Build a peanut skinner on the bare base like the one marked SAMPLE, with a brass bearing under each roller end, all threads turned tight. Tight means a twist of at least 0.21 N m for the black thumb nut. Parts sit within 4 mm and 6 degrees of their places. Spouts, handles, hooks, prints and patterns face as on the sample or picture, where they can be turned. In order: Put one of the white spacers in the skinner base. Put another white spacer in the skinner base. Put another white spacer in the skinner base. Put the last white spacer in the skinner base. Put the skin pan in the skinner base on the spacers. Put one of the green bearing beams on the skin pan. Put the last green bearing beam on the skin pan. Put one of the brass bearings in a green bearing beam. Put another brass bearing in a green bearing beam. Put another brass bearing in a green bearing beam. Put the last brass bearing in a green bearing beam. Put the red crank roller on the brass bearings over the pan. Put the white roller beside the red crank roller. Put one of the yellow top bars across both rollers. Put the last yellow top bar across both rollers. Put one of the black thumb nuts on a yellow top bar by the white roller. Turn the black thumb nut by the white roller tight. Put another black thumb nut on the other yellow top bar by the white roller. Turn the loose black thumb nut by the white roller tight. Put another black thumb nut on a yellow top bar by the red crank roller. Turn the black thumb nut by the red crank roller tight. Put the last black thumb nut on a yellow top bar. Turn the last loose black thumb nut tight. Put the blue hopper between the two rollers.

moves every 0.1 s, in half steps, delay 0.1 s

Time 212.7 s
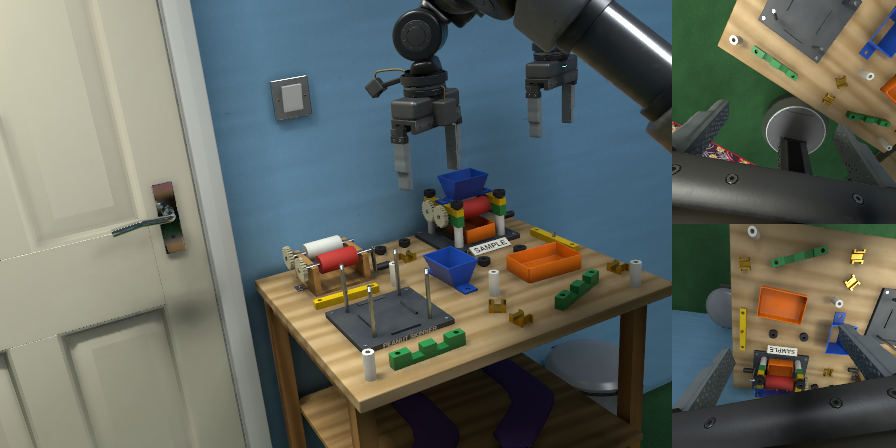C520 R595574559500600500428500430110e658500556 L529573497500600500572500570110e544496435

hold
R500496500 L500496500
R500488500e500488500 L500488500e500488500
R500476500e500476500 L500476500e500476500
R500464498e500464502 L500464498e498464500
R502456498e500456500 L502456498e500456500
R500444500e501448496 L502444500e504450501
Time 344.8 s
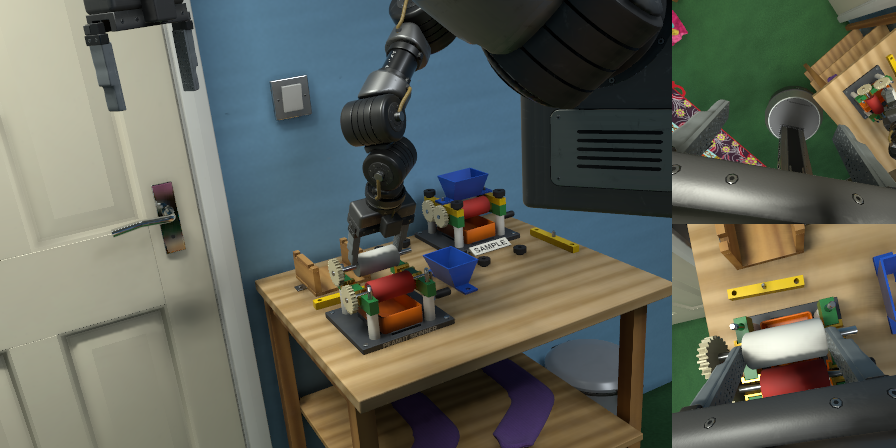C520 R505619535482590540591500540083e538516548 L443524449500600500553500585110e472446392

R502518498
R502528498
R500534500
R500530500
R500520500
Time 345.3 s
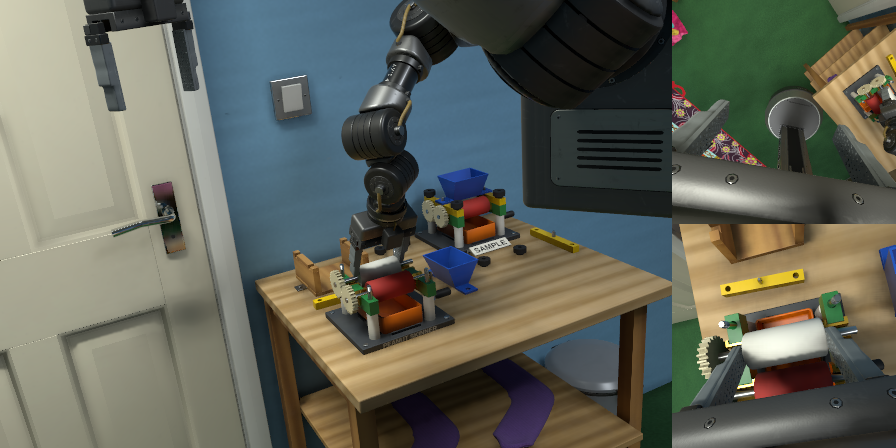C520 R505626535483590540591500540083e538522547 L443524449500600500553500585110e472446392

R500508498
hold
R500498498
hold
hold
R500500500500500500513
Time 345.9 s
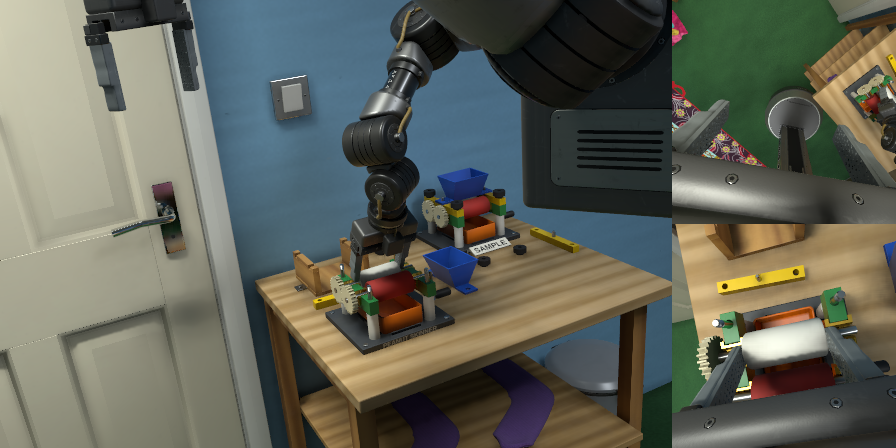C520 R505627535482590540591500540083e538523547 L443524449500600500553500585110e472446392

hold
hold
hold
R500488500498500500500
R500470500495500497500
R492450511489500496500
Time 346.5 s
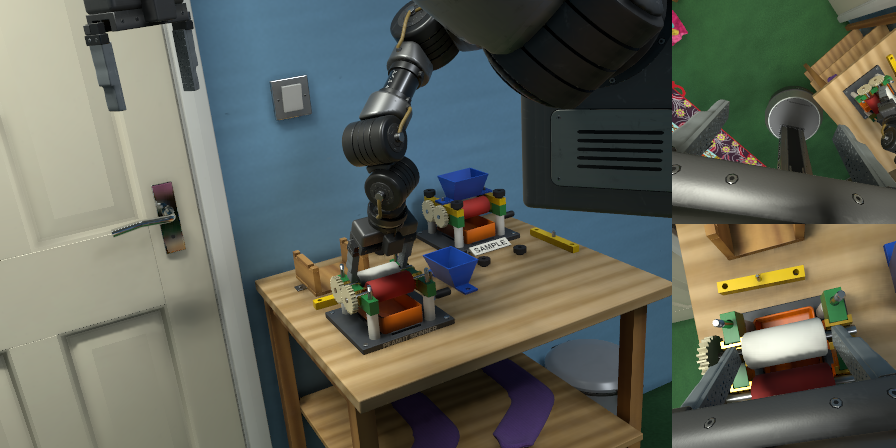C520 R505625535483591538591500540096e538521548 L443524449500600500553500585110e471446392

R482438527481500492500
R467446548478502489500
R451468567474502488500e532466533
R445504574474500488500e521498519
R445536574473500490500e500528500
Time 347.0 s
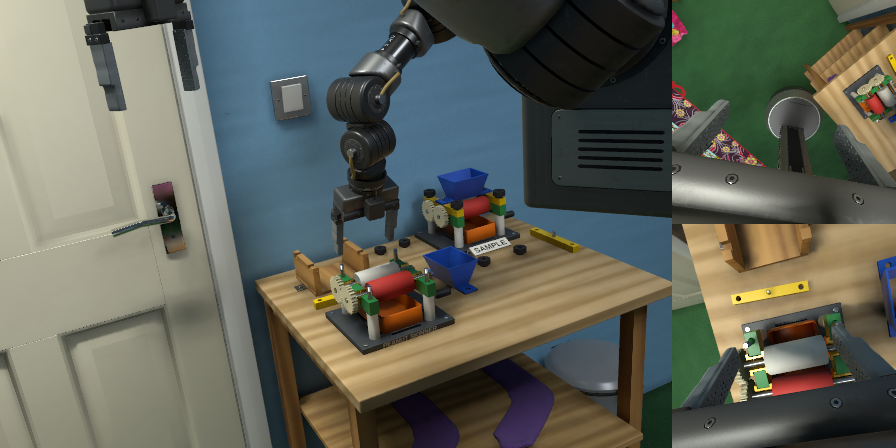C520 R496615547491597521592500540096e545512556 L443524449500600500553500585110e471446392

R455564560473500490500e487556483
R467578542473500490500e476570466
R481582523479500492500
R492578509485500495500
R498564502492500498500
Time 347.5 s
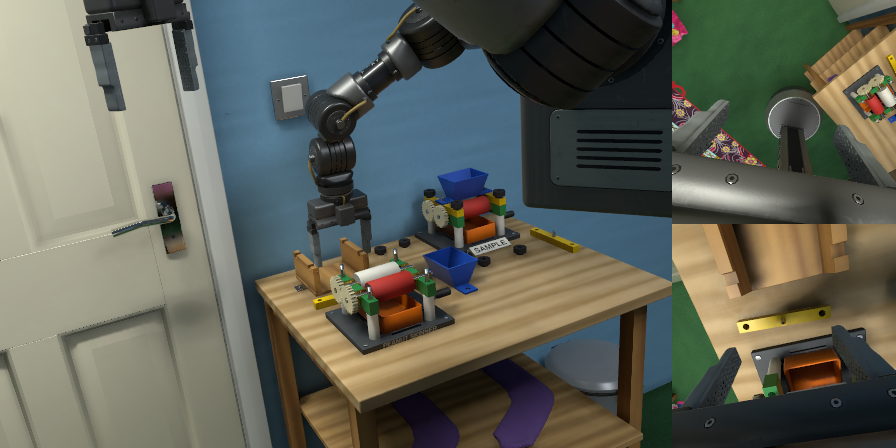C520 R489631556499600503592500540096e540528548 L443524449500600500553500585110e471446392

R500546500
R500528500e499534487
R500512498e499520494
Re500508500
R500500500
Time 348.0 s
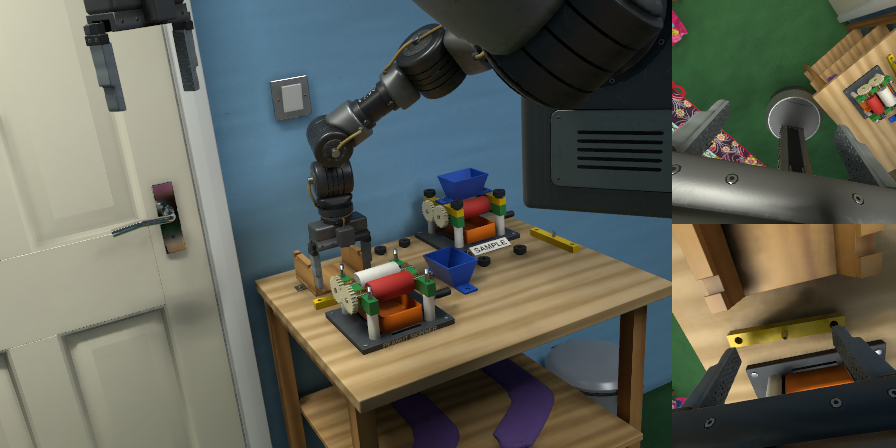C520 R489640556500600500592500540096e539535545 L443524449500600500553500585110e471446392

R500500500
R500502500500500500460
R500514502500498500460
R500528500500498500460
R500530502500500498460
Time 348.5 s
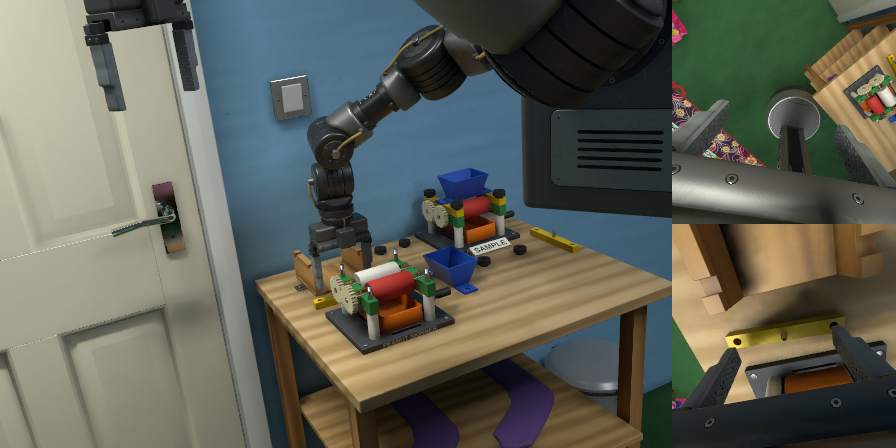C520 R489642556499600500591500541078e539537543 L443524449500600500553500585110e472446392

R500524500500500498460
R498514500500500500466
R500510498
hold
hold
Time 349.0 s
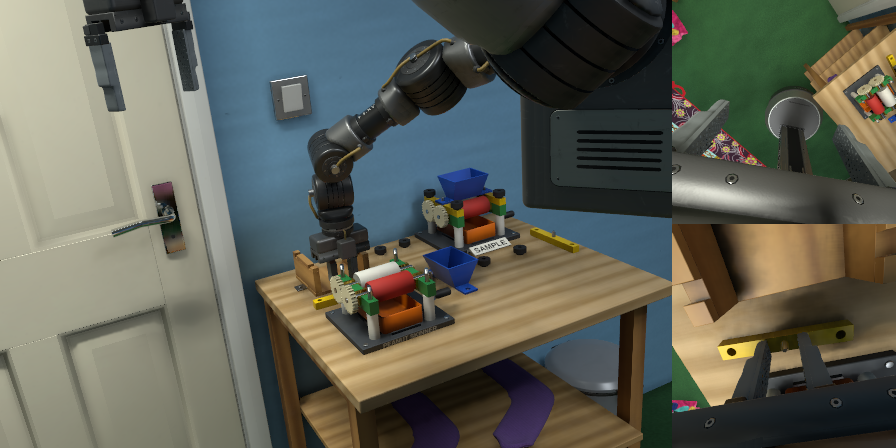C520 R489646556500600500591500540030e537541539 L443524449500600500553500585110e472446392

hold
hold
R500500500500500500470
hold
hold
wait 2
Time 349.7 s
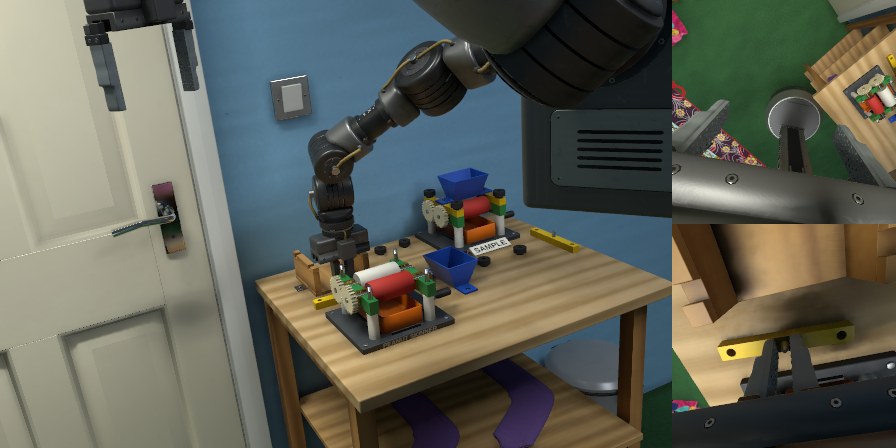C520 R489646556500600500591500540007e537541539 L443524449500600500553500585110e472446392

hold
R500498500
R500496500
R500484500500502500500
R500466500500506500500
R500448502500516500500
R502438500500530500500
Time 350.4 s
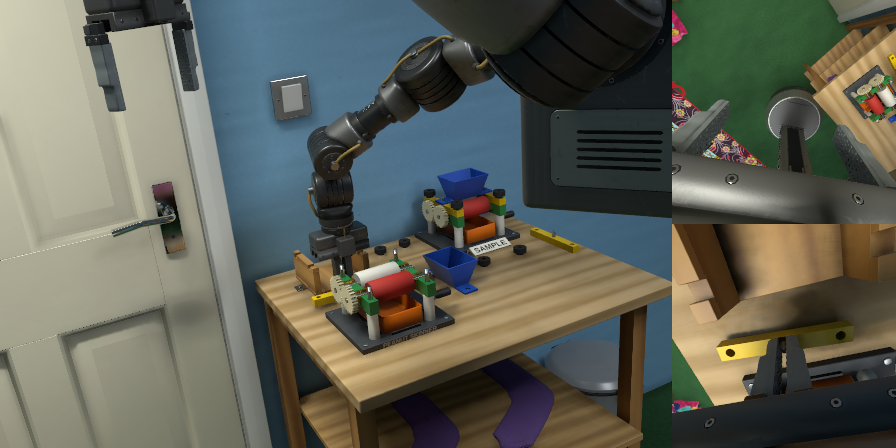C520 R488642556500600500593500538007e539536543 L443524449500600500553500585110e472446392

R500432500500540500500
R500432500500542500500
R500432498498542500500
R501432496498542500500
R503432495500542500500
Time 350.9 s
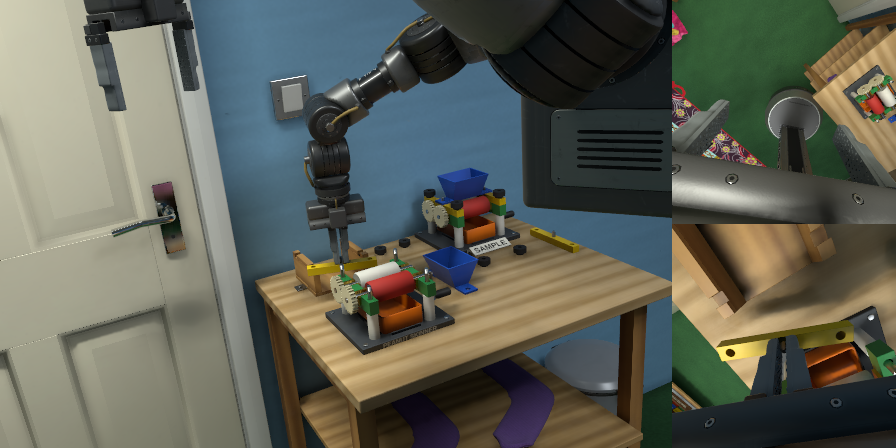C520 R488626556500600500600500505007e543526552 L443524449500600500553500585110e471446392

R510434492500542500500
R517438485500542500500
R529444480498542500500e532464533
R538456473500540500500e532462533
R547468469500542498500e535466530
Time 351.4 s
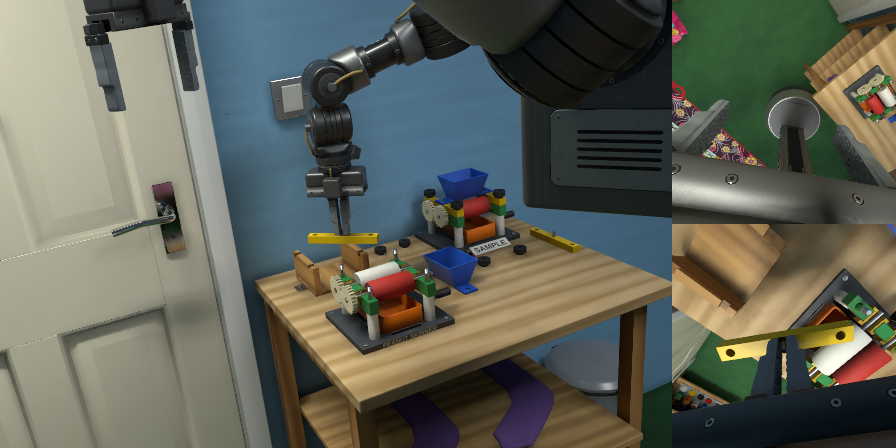C520 R493610552499600500594501467007e549517560 L443524449500600500553500585110e471446392

R555482465498542498500e535472528
R557488463498542500500e537482528
R559498463498542500500
R559504463498542500500
R556508465498542500500e525508518
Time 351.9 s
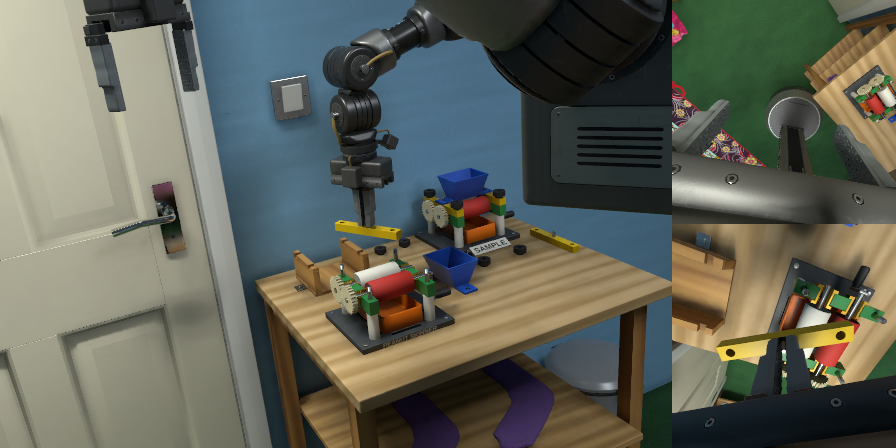C520 R506607544499600500579501439007e558515566 L443524449500600500553500585110e471446392

R556512465500542500500e518500512
R555518465500542498500e516506510
R550524468500542500500e518514510
R540530474498536500500e517526508
R526528485498526500500
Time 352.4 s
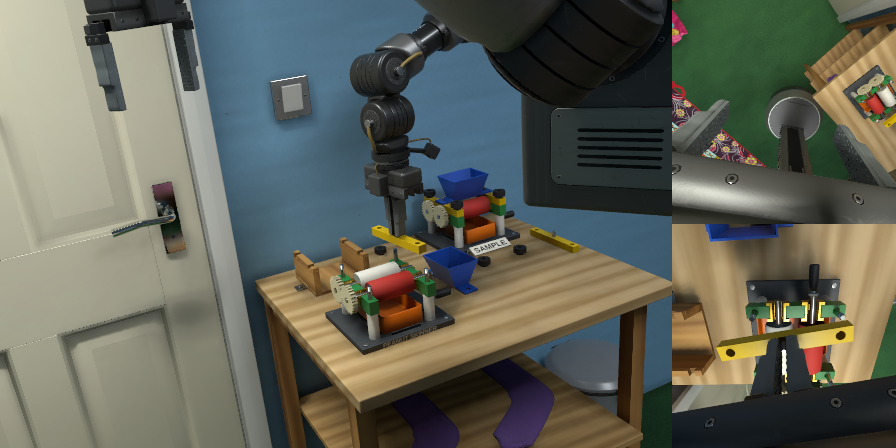C520 R519612536499600500553501415007e563517569 L443524449500600500553500585110e472447392

R511522494
R502512498500506500500
hold
hold
hold
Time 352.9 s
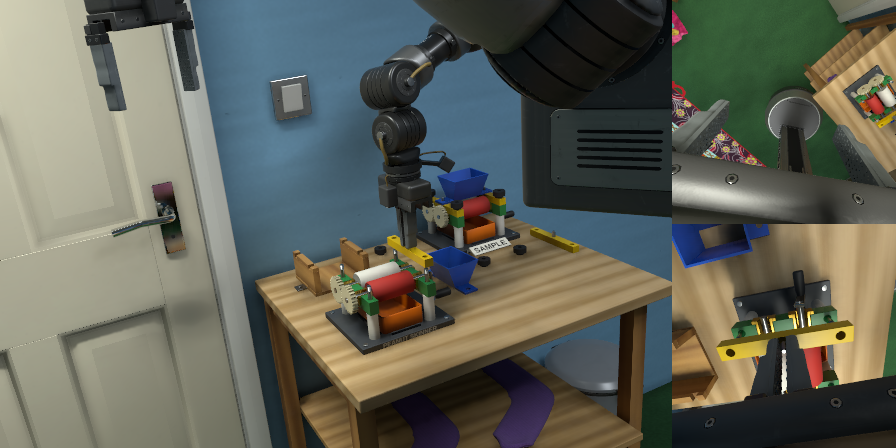C520 R521616535500600500544500410007e564520569 L443524449500600500553500585110e471446392

R500500500500498500500
R500504502
R500508500
R500510500
R500512500
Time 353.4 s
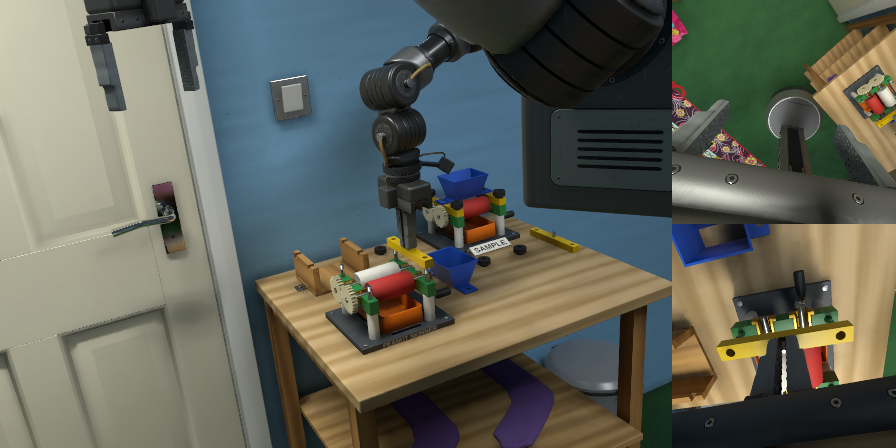C520 R521617535500600500545500411007e563521569 L443524449500600500553500585110e471446392

R500512500
hold
hold
hold
R500514498
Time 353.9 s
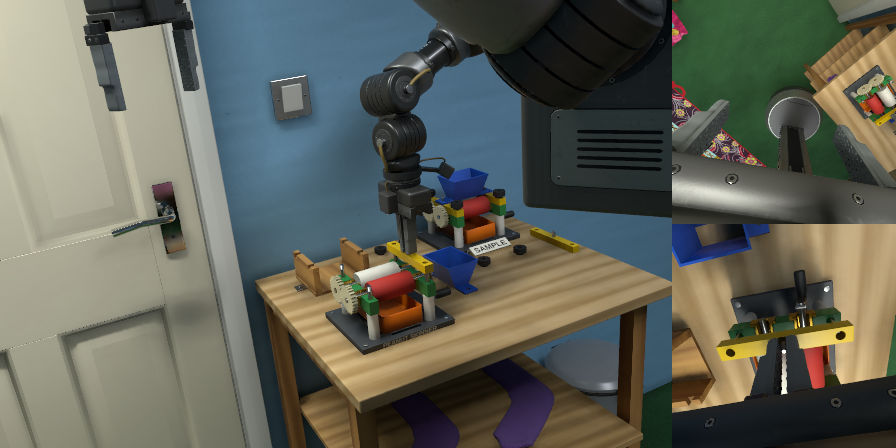C520 R521619535500600500545500411007e563522569 L443524449500600500553500585110e471446392

R500526498
R502528500
R500522502
R500512500
hold
